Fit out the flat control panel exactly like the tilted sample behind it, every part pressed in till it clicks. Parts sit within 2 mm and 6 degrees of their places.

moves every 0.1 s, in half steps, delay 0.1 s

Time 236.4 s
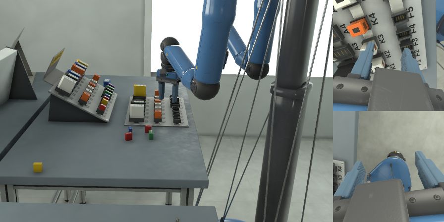C520 R563614721491598518592502539094e601595648 L506632637500600501586500449051e538594569

L468502378498558500500
L468502376498558500500
L470502376499556502500
L470500376499556502500
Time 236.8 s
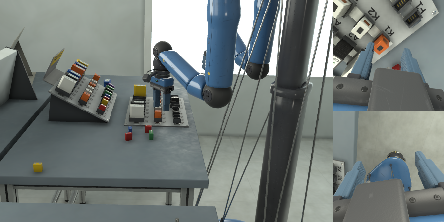C520 R564615721491598518592502539094e601595648 L499632610501600501557500418051e546595552

L469502380498556500500
L472512394498550500500
L476522411498542500500
L483528438498528500500
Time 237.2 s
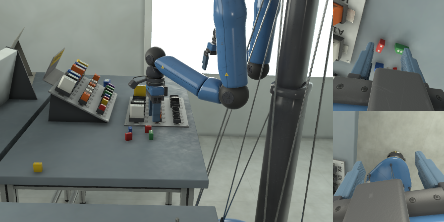C520 R564614721491598518592502539094e601595648 L493633586501600501522501402051e559593546

L491528461499516502500
L495518481499508502500
hold
hold
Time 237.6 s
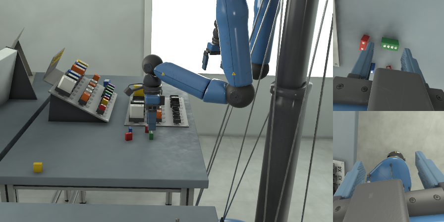C520 R564614721491598518592502539094e601595648 L491638579500600500511500401051e564592547

hold
L500516500
L500532498
L501534498
L500528498500500500460
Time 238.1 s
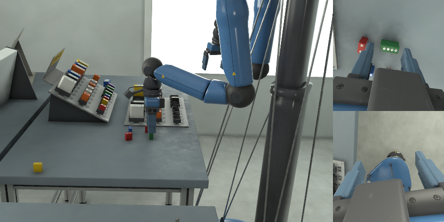C520 R564615721491598518592502539094e601595648 L491641579500600500511500401051e564592547

L500516500500500500460
L500504500500500500460
hold
hold
hold
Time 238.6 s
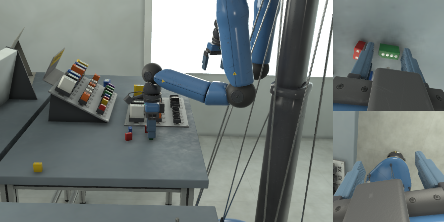C520 R564614721491598518592502539094e601595648 L491645579500600500511500401051e564592547

hold
hold
L500500500500500500463
hold
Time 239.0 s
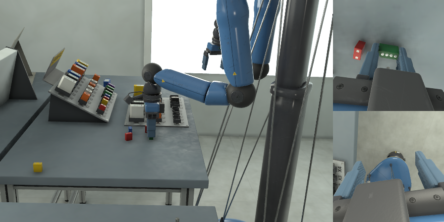C520 R564614721491598518592502539094e601595648 L491645579500600500511500401034e564592547

L500496502
L508476506500496500500
L518456516500490500500
L545456541500476500500
L567468566500460500500
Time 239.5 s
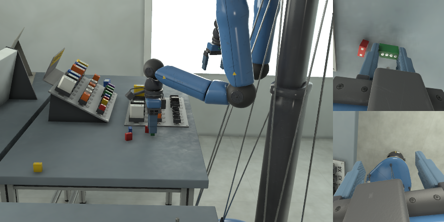C520 R563614721491598518592502539094e601595648 L493640580500600500514500401034e565592545

L578480582500450500500
L576488593501446498500
L566492601503442497500
L556496606501442498500
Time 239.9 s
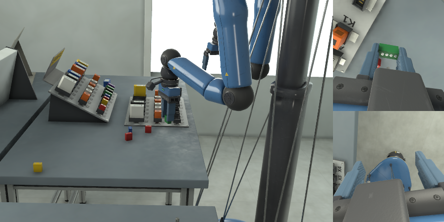C520 R564614721491598518592502539094e601595648 L509635597499600499547500412034e559592537

L546496612501440498500
L535496617501440498500
L521496620501442498500
L511496621502442500500
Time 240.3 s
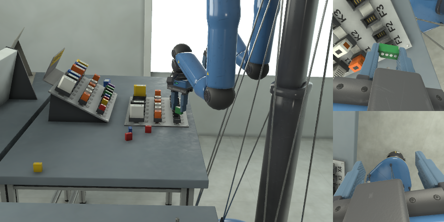C520 R563614721491598518592502539094e601595648 L519634621499600500581500441034e546595549

L499494622502442500500
L488496618500446500500
L480500606500452500500
L480504587502462500500
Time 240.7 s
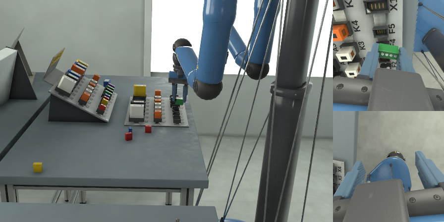C520 R564614721491598518592502539094e601595648 L519634647500600499598500480034e539593573

L484514560502474500500
L490520533502486500500
L495514514502494500500
hold
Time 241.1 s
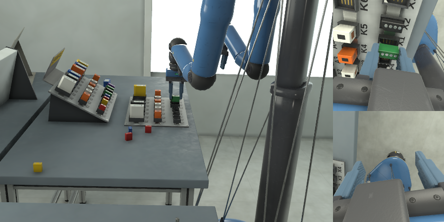C520 R563615721491598518592502539094e601595648 L516636661500600499600500501034e536590585

hold
hold
L502504500
L502508500
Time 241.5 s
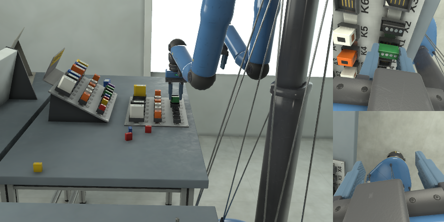C520 R564614721491598518592502539094e601595648 L516637662500600500600500502034e536590585

L501510498
L500510498
L500512500
L500516500
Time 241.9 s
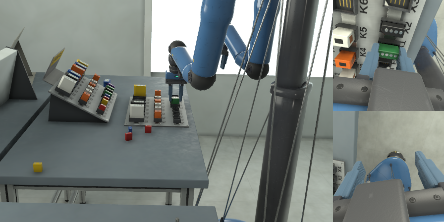C520 R564614721491598518592502539094e601595648 L516639661500600500600500502034e536590585

L500522500
L500526500
L500522500
hold
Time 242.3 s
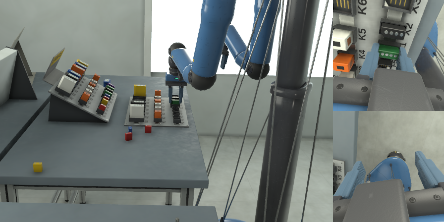C520 R564614720491598518592502539094e601595648 L516641661500600500600500502034e536590585

hold
L500508500500500500510
L500502500500500500513
L500500500
hold
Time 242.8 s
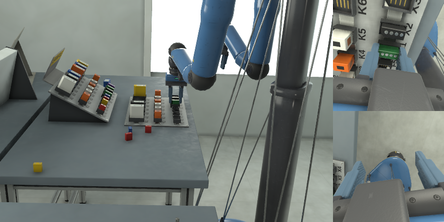C520 R564615721491598518592502539094e601595648 L516641661500600500600500502034e536590585

hold
L501496498
L500476492500502500500
L497456480500508500492
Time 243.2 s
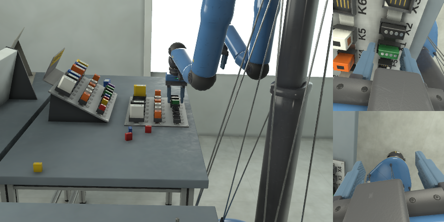C520 R564614721491598518592502539094e601595648 L516640661500600500600500501047e536590584

L493456444500524500500
L488470406500540500500
L479484388500548500500
L472496383498552500500
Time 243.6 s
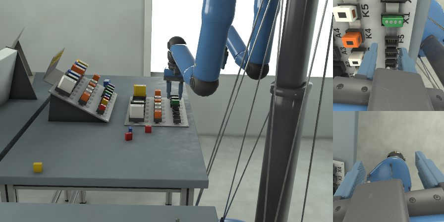C520 R563615721491598518592502539094e601595648 L514632647500600501598500480039e537593575

L463500383498554500500
L456502387498554500500
L447502393498556500500
L440502397498556500500
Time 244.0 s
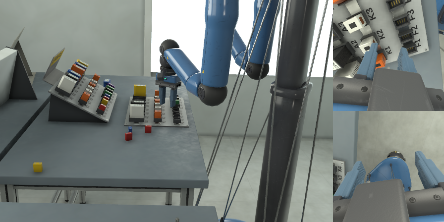C520 R563614721491598518592502539094e601595648 L505632622501600501582500443039e543595557

L431500402499554502500
L424500405499554502500
L419502411498554500500
L414504418498552500500
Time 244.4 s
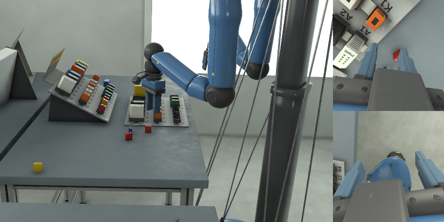C520 R564614721491598518592502539094e601595648 L490632601501600501552500415039e548595551

L420510433499546502500
L431518447499538502500
L450524465499526502500
L468524479499514502500
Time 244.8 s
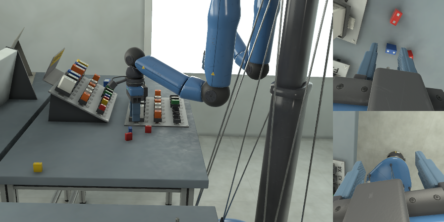C520 R563615721491598518592502539094e601595648 L474635588501600501523501403039e545595555

L485516489499506502500
hold
L500500500
hold
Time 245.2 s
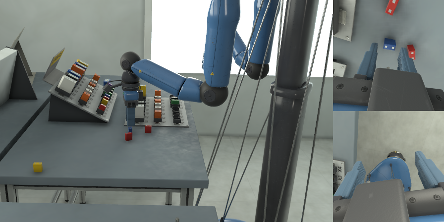C520 R564614721491598518592502539094e601595648 L471637586500600500519500402039e544595556

hold
hold
L500516498500504500500
L499534496500506500500
L500536498
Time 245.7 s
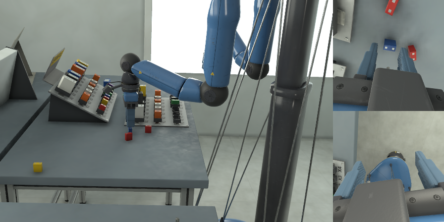C520 R563614721491598518592502539094e601595648 L471640586500600500517500401039e544595556

L500528500500500500460
L500516500
hold
hold
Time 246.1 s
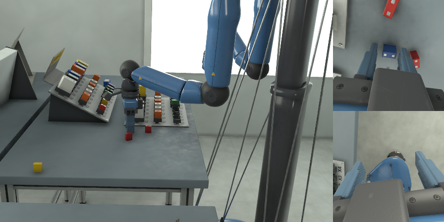C520 R563614721491598518592502539094e601595648 L471645586500600500516500401039e544595555

hold
hold
L502496500
L506474501500498500500
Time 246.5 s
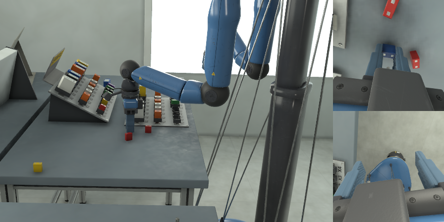C520 R564614721491598518592502539094e601595648 L471645586500600500516500401022e545595555

L517454504500494500500
L550452512500480500500
L584462525500464500500
L602476537500454500500
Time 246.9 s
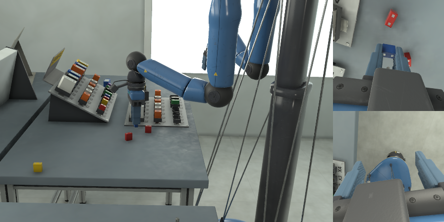C520 R563615721491598518592502539094e601595648 L479636588499600500527500404022e548595554

L606490546501448498500
L600498558501444498500
L593498570501442498500
L580498585501440498500
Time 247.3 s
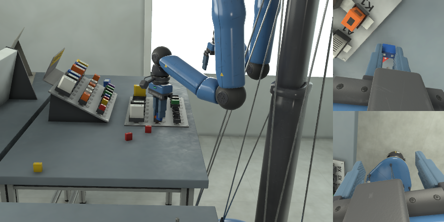C520 R564614721491598518592502539094e601595648 L501634599499600499562500422022e556593544

L567498597501438498500
L553498607501440498500
L539496612501442498500
L524496616501444498500
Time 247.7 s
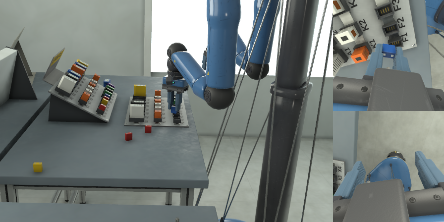C520 R563614721491598518592502539094e601595648 L514633620499600500590500457022e547595548

L511498615502446500500
L502502602502454500500
L496506587502464500500
L494514561500476500500
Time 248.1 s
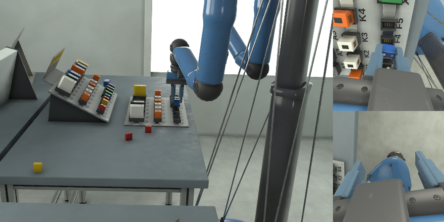C520 R564615721491598518592502539094e601595648 L517634643500600500600500493022e540594567

L496518534500486500500
L497514515
L499504504
hold
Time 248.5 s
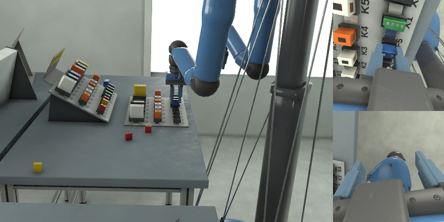C520 R563615721491598518592502539094e601595648 L516637650500600499600500502022e538593575

hold
L501504498
L501508496
L501510498
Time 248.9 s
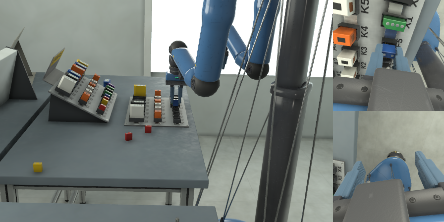C520 R564615721491598518592502539094e601595648 L516637650500600500600500502022e538593575

L500512498
L500514500
L500516500
L500522500
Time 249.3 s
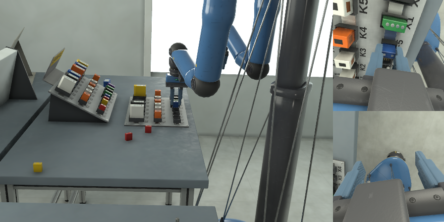C520 R564614721491598518592502539094e601595648 L516639649500600500600500502022e538593574

L500524498
L500520498
hold
hold
L500508500500500500510
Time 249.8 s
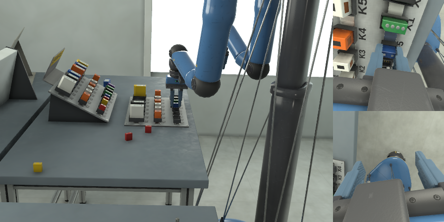C520 R564614720490598518592502539094e601595648 L516641649500600500600500502022e538593574

L500502500500500500513
L500500500
hold
hold
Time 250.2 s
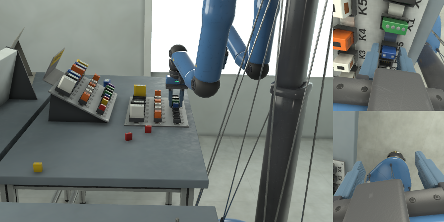C520 R563615721491598518592502539094e601595648 L516641650500600500600500502035e538593573

L501494498
L498474492
L491456482500500500504
L474460451500502498500
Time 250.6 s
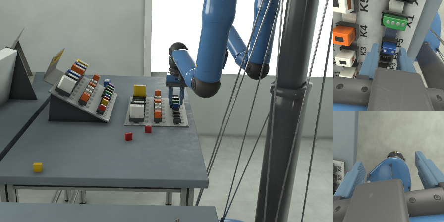C520 R564614721491598518592502539094e601595648 L516637648500600500600500502035e538593573

L459474415500504498500
L450486397500504500500
L449496391498504500500
L449500391498504500500
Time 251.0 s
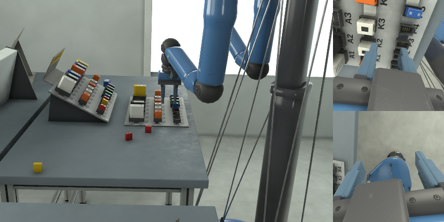C520 R563614721491598518592502539094e601595648 L505632627501600500600499499039e542595559

L449500393499504502500
L449500393499504502500
L450502395498504500500
L455508408498504500500
